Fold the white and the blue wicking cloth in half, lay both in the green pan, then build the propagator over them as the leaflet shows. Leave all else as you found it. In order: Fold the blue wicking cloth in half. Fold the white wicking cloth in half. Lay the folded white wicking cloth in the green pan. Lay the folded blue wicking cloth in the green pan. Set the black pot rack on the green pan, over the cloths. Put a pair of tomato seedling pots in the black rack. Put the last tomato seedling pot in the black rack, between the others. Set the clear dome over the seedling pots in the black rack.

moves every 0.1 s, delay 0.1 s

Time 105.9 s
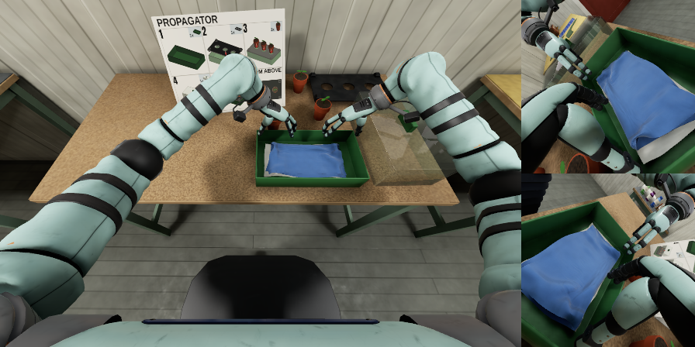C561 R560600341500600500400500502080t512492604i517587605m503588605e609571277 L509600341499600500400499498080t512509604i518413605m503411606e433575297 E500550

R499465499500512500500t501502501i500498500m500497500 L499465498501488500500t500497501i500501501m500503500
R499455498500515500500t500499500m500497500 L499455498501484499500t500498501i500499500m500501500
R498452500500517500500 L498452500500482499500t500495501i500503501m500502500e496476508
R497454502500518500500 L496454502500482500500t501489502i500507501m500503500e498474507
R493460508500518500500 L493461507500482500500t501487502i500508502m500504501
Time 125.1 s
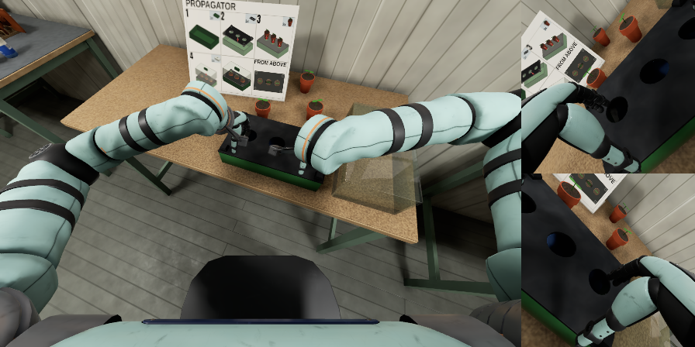C561 R528596315500600500535500594078t513494605i517585606m503585605e593544296 L483596331500600500465500406077t513506605i518416605m503416605e405571291 E500550

hold
R500490503500499500500m500499500 L500490499500501500500t500497501i500502501m500501500
R500481508500497500500t500505501i500499500m500498500 L500481499500503500500t500493501i500505501m500502500
R500473511500496500500t500501500i500501500m500499500 L500473499500504500500t500498500i500502500m500501500
R500469513500495500500t500503501i501500500m500498500e505493497 L500469499500505500500t500495501i500503500m500502500
R500473511500495500500t500498499m500501500 L500472499500504500500t500504499i500497499m500499500
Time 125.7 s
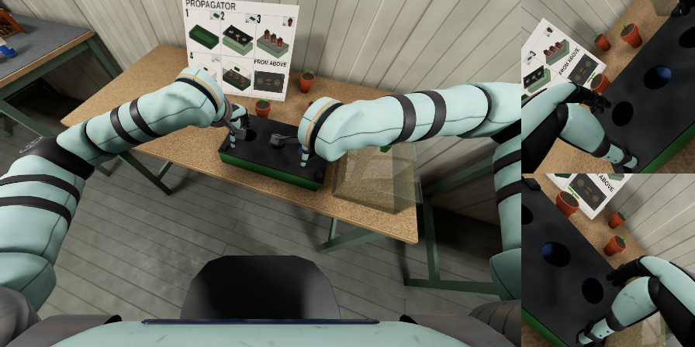C561 R528587319500600500530500595075t513496605i517585606m503583605e595540295 L483587331500600500461500408070t513501605i518419606m503417605e404564293 E500550

R500480508501497500500 L500480499500503500500
R500489504501499500500m500501500 L500489499m500499500
R499496500
hold
R500499499
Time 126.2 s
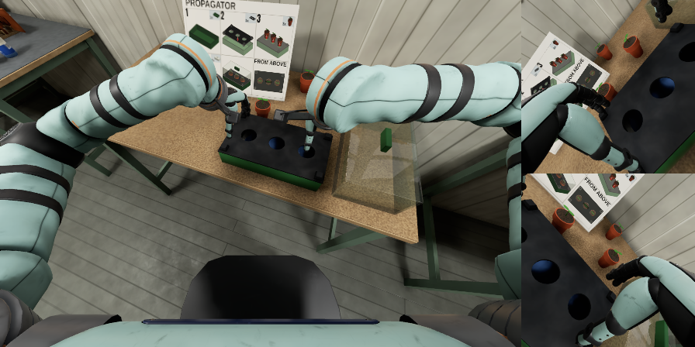C561 R528580322500600500526500596077t513495604i518584606m503584605e596538294 L483581331500600500457500410075t513505605i518417605m503416605e404560294 E500550

L500498499
hold
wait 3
B503502500
B513508500
L499499501 B526515500
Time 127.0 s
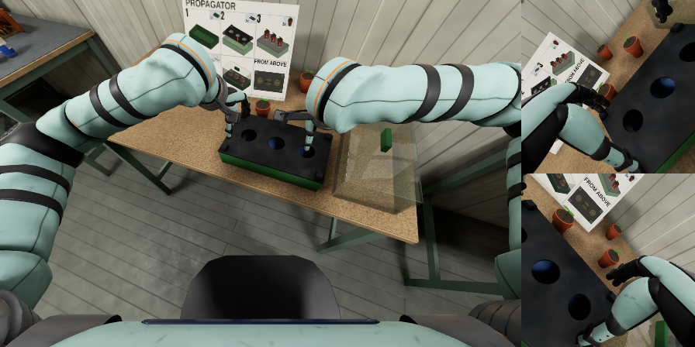C560 R527580322500600501526500596077t513495604i518584606m503584605e595538296 L483580331500600501457501410075t513505605i518417605m503416605e403560296 E500550

B538521499
B545525499
L497501503499500500500 B547527499
B545526499
B539522499
